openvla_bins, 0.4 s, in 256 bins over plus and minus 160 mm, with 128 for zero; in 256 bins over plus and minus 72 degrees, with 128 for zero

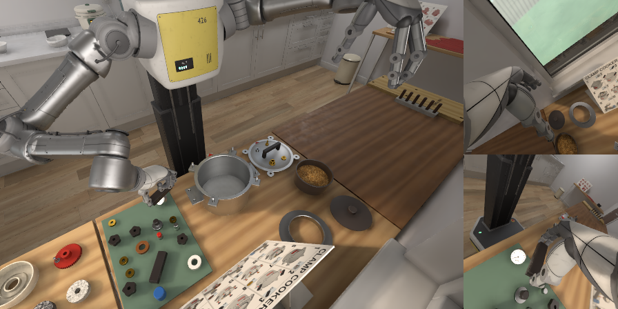R -238 123 703, -2 71 70, 53 -58 61, 78, tips 11 5 134, 25 98 136, 7 99 135, -11 45 62. L 252 -166 408, -2 70 71, -61 -57 55, 104, tips 9 10 133, 25 -112 135, 6 -113 135, -11 -113 131. Base. Camera 703, 2 -71 -71

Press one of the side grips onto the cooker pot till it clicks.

190 85 122 129 107 108 155 128 128 128 128 128 128 128 128 128 128 130 127 128 128 128 128 128 128 255 128 128 128 128 128 128 128 128 128 128 128 128 128 128 128
